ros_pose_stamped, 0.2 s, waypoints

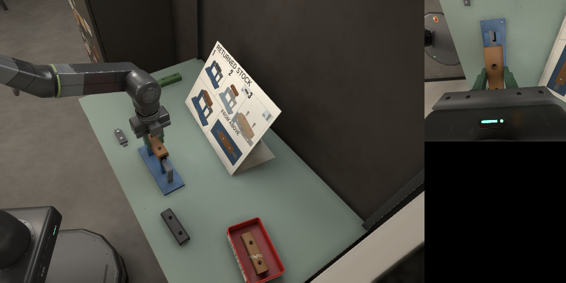R 514 252 146, 0 0 -100, 88 47 0, 35. Base. Camera 640 -331 865, 7 62 -78, 100 -8 2
pose: {position: {x: 0.5141, y: 0.2517, z: 0.1461}, orientation: {x: 0.512, y: 0.859, z: -0.002, w: 0.001}}
gripper: {position: 0.0352}
base: {forward: 0.0000, left: 0.0000, turn_left: 0.000}

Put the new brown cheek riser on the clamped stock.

pose: {position: {x: 0.5142, y: 0.2521, z: 0.1369}, orientation: {x: 0.512, y: 0.859, z: -0.002, w: 0.001}}
gripper: {position: 0.0254}
base: {forward: -0.0002, left: 0.0000, turn_left: 0.000}
